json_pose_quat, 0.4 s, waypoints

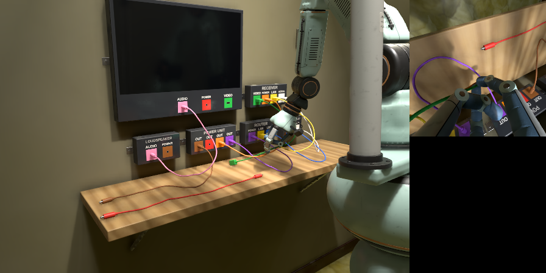R 384 -7 883, 31 33 -89, 62 64 46, 13, tips 0 28 102, 8 1 144, -8 1 144. Base. Camera -368 763 1171, 81 -54 -22, -56 -83 -1
{"arm": {"position": [0.384, -0.007, 0.883], "rotation": [0.085, 0.362, 0.902, 0.218], "gripper": 0.013, "thumb": [0.000, 0.028, 0.102], "index": [0.008, 0.001, 0.144], "middle": [-0.008, 0.001, 0.144]}, "base": [0.000, 0.000, 0.000]}

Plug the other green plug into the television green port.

{"arm": {"position": [0.383, -0.008, 0.910], "rotation": [0.099, 0.384, 0.886, 0.238], "gripper": 0.000, "thumb": [0.000, 0.029, 0.102], "index": [0.000, 0.000, 0.140], "middle": [0.001, 0.000, 0.140]}}
